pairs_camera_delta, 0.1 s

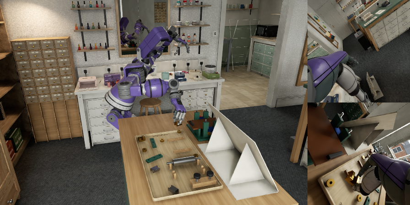R 136 116 1359, -26 95 20, 54 31 -78, 9, tips 15 31 124, 16 64 125, 7 45 63, -10 42 56. L 269 -469 2140, 2 93 38, -97 11 -21, 96, tips 15 12 123, 21 -106 124, 4 -106 125, -13 -107 122. Base. Camera 1580, -2 -93 -37

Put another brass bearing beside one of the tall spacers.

R: position x=+44 y=-23 z=-15 rotation rx=+0.0 ry=+4.8 rz=+1.4 grip=-9 thumb thumb_x=+6 thumb_y=+40 thumb_z=-20 index index_x=+8 index_y=-40 index_z=-23 middle middle_x=+0 middle_y=+0 middle_z=+0 ring ring_x=+0 ring_y=+1 ring_z=-1 | L: position x=+0 y=+0 z=+0 | base forward=+0 left=+0 turn_left=+0.0
